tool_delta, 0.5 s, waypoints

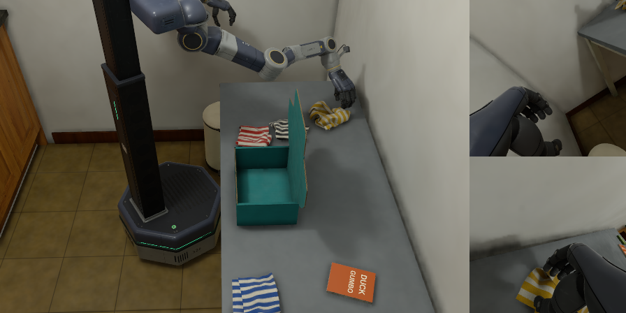R 438 1185 1569, 2 100 -3, 63 -3 -78, 42, tips 15 18 124, 21 75 125, 4 75 125, -13 75 122, -28 78 109. L -53 1102 2066, 14 99 1, -99 14 -5, 43, tips 15 -18 124, 21 -76 125, 4 -76 125, -12 -76 122, -27 -78 109. Base. Camera 2044, 0 69 72, 100 0 0

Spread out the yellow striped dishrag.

R503499544500500506497t500502500i500499500m500499500r500500500l500499500 L500500500500500500501t500500500i500500500m500500500r500500500l500500500 B500500500
